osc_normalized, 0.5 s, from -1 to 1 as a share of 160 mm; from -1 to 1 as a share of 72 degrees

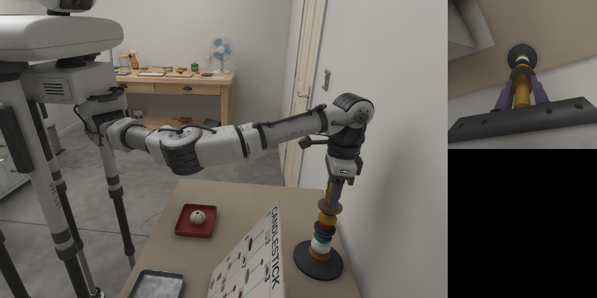R 888 -121 223, 0 0 -100, 9 100 0, 34. Base. Camera 695 -685 617, -13 89 -44, 99 14 0

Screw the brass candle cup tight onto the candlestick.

[0.000, 0.000, 0.000, 0.000, 0.000, -0.742, 1.00, 0.000, 0.000, 0.000]
